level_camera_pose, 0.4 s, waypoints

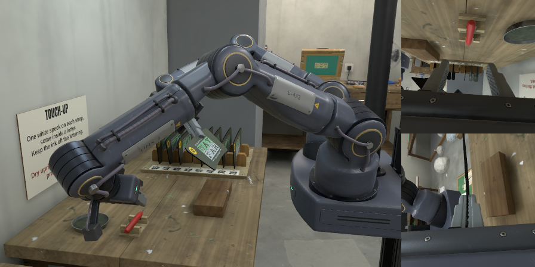R -7 254 993, 44 49 -76, -62 77 14, 2. L -156 325 733, 16 58 80, -98 0 20, 58. Base. Camera 415, 0 24 97, 100 1 0
R498563498544549424438577514002 L461581433516558580402500520058 B500500500

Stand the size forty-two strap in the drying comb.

R498552520528564428419556518000 L460577431516558580402500520070
